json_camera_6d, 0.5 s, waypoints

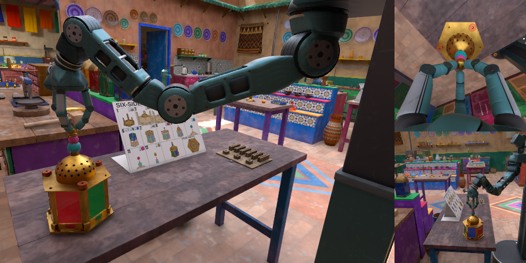R -336 -18 627, -6 96 29, 92 17 -37, 16, tips 0 -16 152, 15 8 153, -14 8 152. Base. Camera 466, 6 -96 -29
{"arm": {"position": [-0.336, -0.018, 0.627], "rotation": [0.398, -0.245, 0.884, 0.916, 0.165, -0.367], "gripper": 0.016, "thumb": [0.000, -0.016, 0.152], "index": [0.015, 0.008, 0.153], "middle": [-0.014, 0.008, 0.152]}, "base": [0.000, 0.000, 0.000]}

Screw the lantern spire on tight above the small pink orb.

{"arm": {"position": [-0.337, -0.017, 0.629], "rotation": [0.258, -0.259, 0.931, 0.964, 0.131, -0.231], "gripper": 0.017, "thumb": [0.000, -0.018, 0.153], "index": [0.015, 0.008, 0.153], "middle": [-0.015, 0.009, 0.153]}, "base": [0.000, 0.000, 0.000]}
